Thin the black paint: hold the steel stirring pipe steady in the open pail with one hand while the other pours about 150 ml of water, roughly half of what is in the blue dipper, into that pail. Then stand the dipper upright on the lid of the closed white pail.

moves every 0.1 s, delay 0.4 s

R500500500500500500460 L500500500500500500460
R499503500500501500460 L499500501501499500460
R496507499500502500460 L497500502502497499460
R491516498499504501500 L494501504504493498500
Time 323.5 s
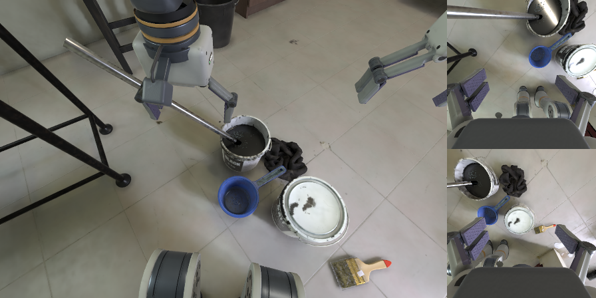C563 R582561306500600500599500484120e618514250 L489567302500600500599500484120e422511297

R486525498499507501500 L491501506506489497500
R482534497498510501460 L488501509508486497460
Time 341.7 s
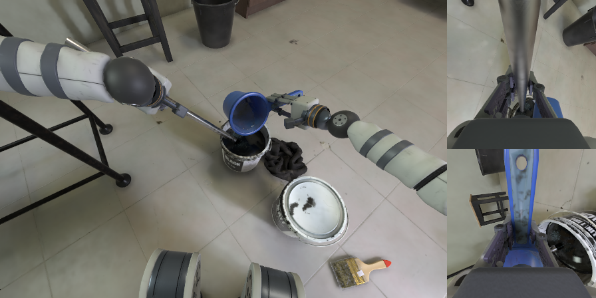C563 R548618353446544572520590460027e599569252 L461594338487578561553453571020e405528290

R501501498503500502500
hold
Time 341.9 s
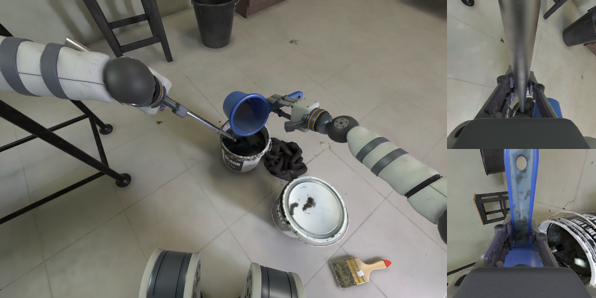C562 R543618354443540572519592464027e594572252 L456593336485578561551453573020e402528287

hold
R498498501498500500500
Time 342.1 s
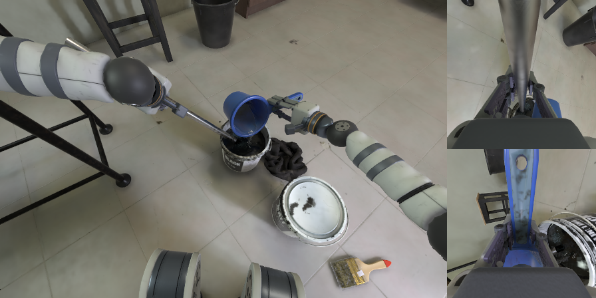C562 R543618353442537573518593467027e593575250 L456593336485578561551453573020e402528287

R497496502495500498500
R496492505490500496500
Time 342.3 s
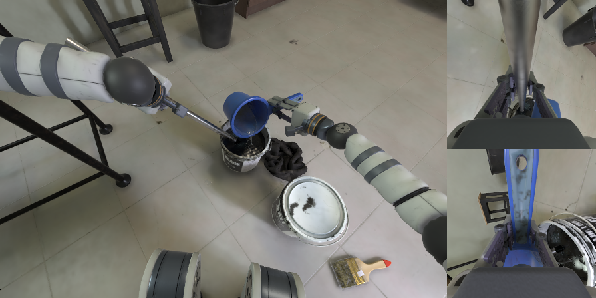C562 R543619353442535573517593468027e592576249 L456593336485578561551453573020e402528287

R496489505486499494500
R500488504483500493500e515445534
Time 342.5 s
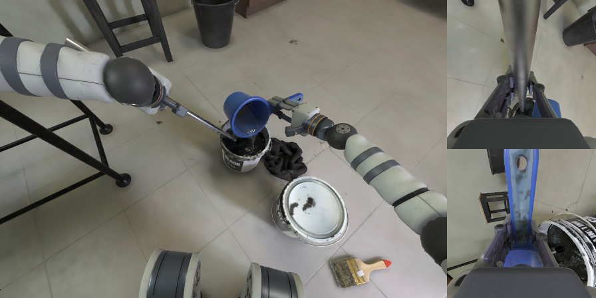C562 R543619353442536573517593468027e592575250 L456593336485578561551453573020e402528287

R503487501482500492500e508449530
R505488499481501492500e501460523
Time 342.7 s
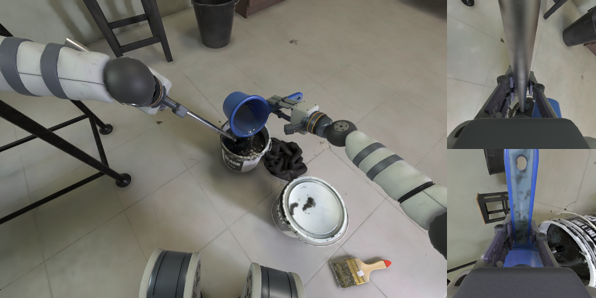C563 R547618353446542573519590462027e598570251 L461594338487578561553453571020e405528290

R505487497481501492500
R507488493482501492500
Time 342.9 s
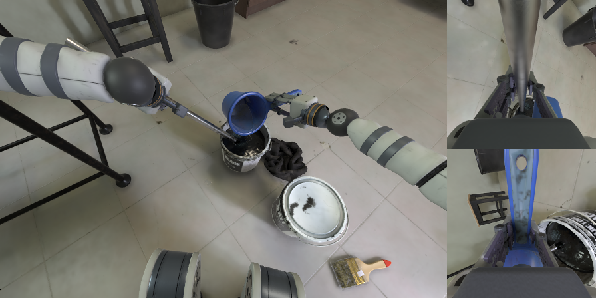C563 R547616354448553567524585452027e601559258 L461594338487578561553453571020e405529290

R511489486482500492500
R518491475482500493500
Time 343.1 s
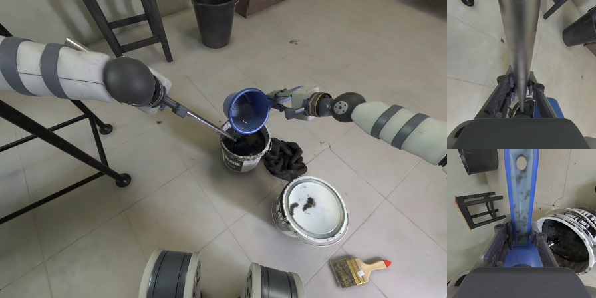C563 R548613354452564560529576442027e601550263 L461593338487578561553453571020e405528290

R524492464482501493500
R529493456483501493500
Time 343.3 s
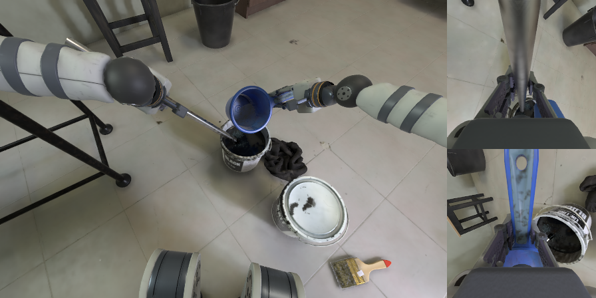C562 R544611354455574550536566434027e598544269 L456593336485578561551453573020e402528287

R531495452485500494500e523488481
R532497450486500495500
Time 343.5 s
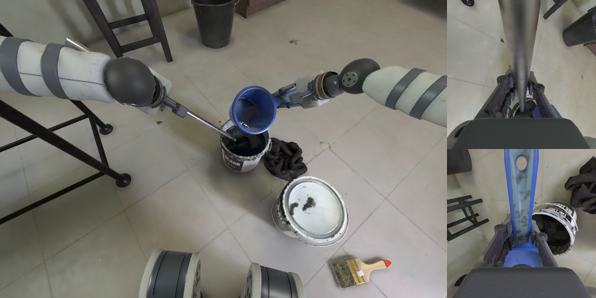C562 R548609350460582540539555427027e599539270 L456593336485578561551453573020e402528287

R531498450487500496500
R531498450488500497500
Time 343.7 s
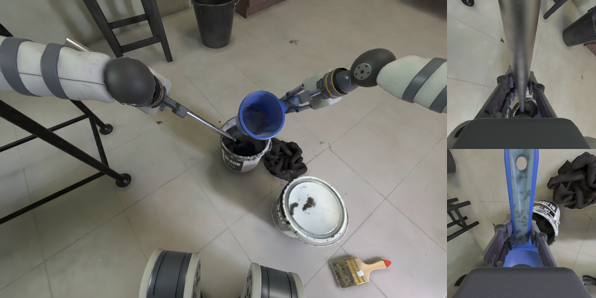C562 R554607342466589531542544421027e603535267 L456593336485578561551453573020e402528287

R531499450489500497500
R531499450490500497500
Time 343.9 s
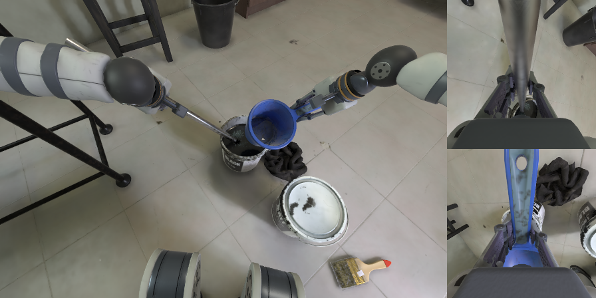C562 R561607332470592523544535417027e608532263 L456593336485578561551453573020e402528287

R531499450490499497500
R530500451490499497500
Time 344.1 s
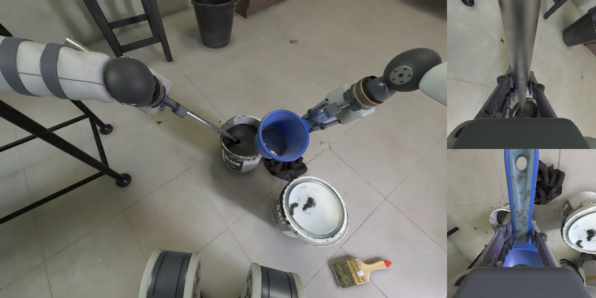C563 R572607321474595517542527413027e615531254 L461593338487578561553453571020e405528290

R528501454490500497500e513500469
R525503459491500497500
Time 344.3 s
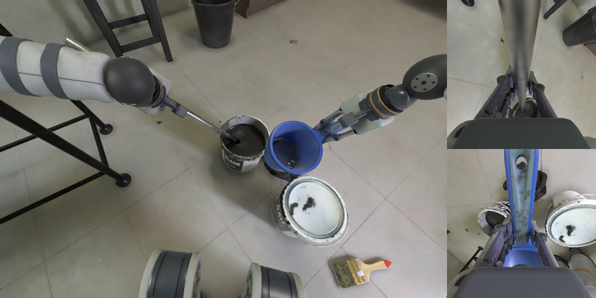C563 R578607311477597511542521412027e619529248 L461593338487578561553453571020e405528290

R522506464492500498500
R518510470493500499500
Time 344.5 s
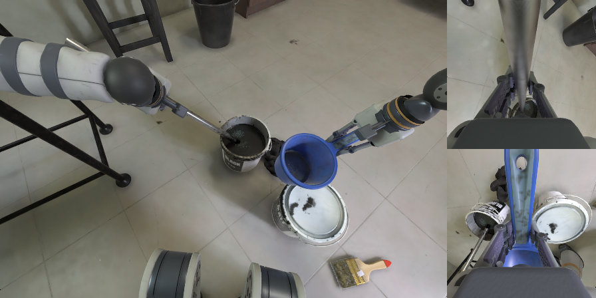C563 R584607302479598505543514411027e623528241 L461593338487578561553453571020e405528290

R514513476495500499500
R509516484497499499500
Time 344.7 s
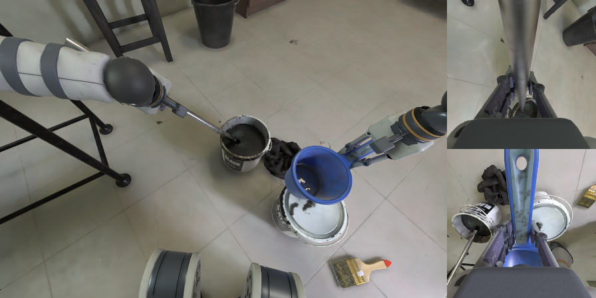C563 R589607293482598500543508410027e625528235 L461593338487578561553453571020e405528290

R505517491498499500500
R502514497
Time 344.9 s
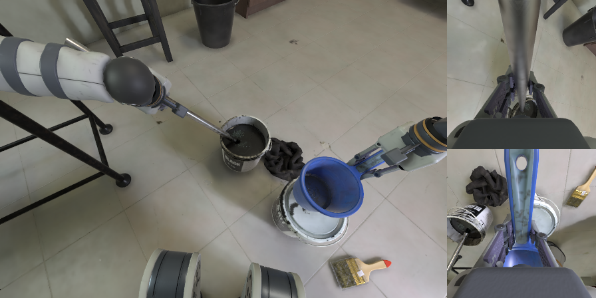C563 R593609287483598495543503410027e626528231 L461593338487578561553453571020e405528290

R500509499
hold
